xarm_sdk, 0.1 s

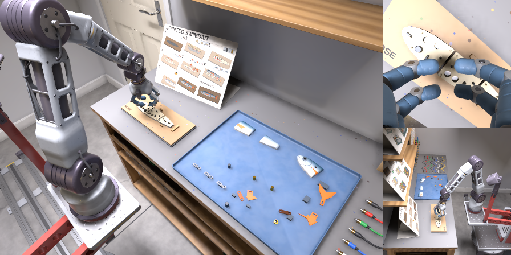R 722 189 79, 16 14 -98, 65 -76 0, 17, tips 19 -16 131, 18 17 131, -18 16 131, -18 -16 131. Base. Camera 290 -616 806, 44 54 -72, 70 -71 -9
arm.set_servo_cartesian([722.5, 189.3, 79.2, -179.9, -12.6, 40.5])
arm.set_gripper_position(114)
arm.move_thumb(18.6, -16.4, 130.9)
arm.move_index(18.4, 16.5, 131.1)
arm.move_middle(-18.4, 16.1, 130.6)
arm.move_ring(-18.4, -16.4, 130.5)
base.move(0.0, 0.0, 0.0)

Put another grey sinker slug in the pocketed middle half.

arm.set_servo_cartesian([720.3, 130.6, 83.0, -179.9, -9.0, 34.0])
arm.set_gripper_position(113)
arm.move_thumb(18.6, -16.3, 131.0)
arm.move_index(18.4, 16.6, 131.0)
arm.move_middle(-18.4, 16.4, 130.7)
arm.move_ring(-18.4, -16.2, 130.7)
